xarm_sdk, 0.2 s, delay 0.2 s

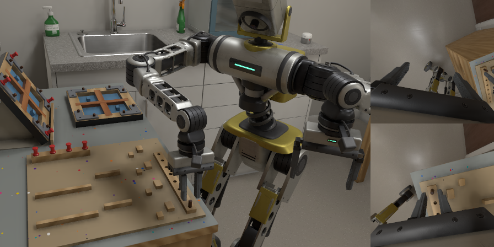R 439 88 61, 6 12 -99, 89 -45 0, 27. L 330 370 204, 0 0 -100, 42 -91 0, 110. Base. Camera 1069 597 671, -68 -58 -45, -67 74 6
right.set_servo_cartesian([439.1, 88.2, 60.8, 179.9, -7.8, 63.1])
right.set_gripper_position(209)
left.set_servo_cartesian([329.7, 369.6, 204.0, -179.9, 0.0, 25.0])
left.set_gripper_position(850)
base.move(0.0, 0.0, 0.0)

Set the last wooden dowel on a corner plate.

right.set_servo_cartesian([439.2, 88.1, 44.0, 179.8, -7.8, 63.1])
left.set_servo_cartesian([329.5, 369.4, 203.9, -179.9, 0.1, 25.0])
base.move(-0.1, -0.1, 0.0)
